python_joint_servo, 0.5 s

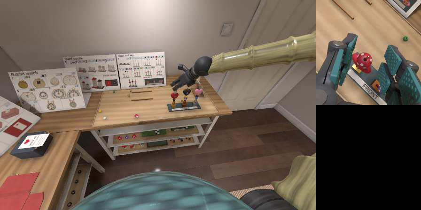R joints 142 51 34 125 82 32 43, 718 -206 226, 54 31 -78, 51 -86 0, 44. Torso joints 575. Base. Head -7 45. Camera 131 -11 651, 70 -9 -71, -12 -99 0
arm.servo_j([2.470, 0.894, 0.600, 2.175, 1.435, 0.564, 0.742])
arm.gripper.move(0.044)
torso.move(0.575)
base.move(0.000, 0.000, 0.000)
head.move(-0.123, 0.786)

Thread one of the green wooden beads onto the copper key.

arm.servo_j([2.482, 0.873, 0.623, 2.014, 1.714, 0.665, 0.502])
arm.gripper.move(0.038)
